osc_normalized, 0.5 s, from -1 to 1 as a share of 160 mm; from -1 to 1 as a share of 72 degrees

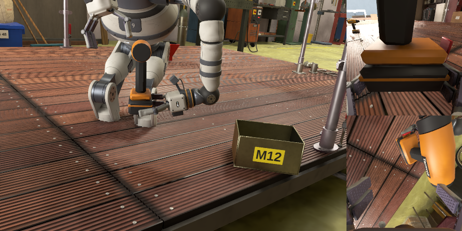R 415 40 375, 19 33 -93, 12 93 35, 120. L 388 138 173, 26 -93 -25, -97 -26 -3, 111. Camera 1411 398 502, -94 -14 -31, -17 98 9

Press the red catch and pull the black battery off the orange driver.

[0.120, -0.152, -0.280, 0.161, 0.329, -0.320, -0.99, 0.000, -0.001, 0.000, 0.000, 0.000, 0.000, -0.70]
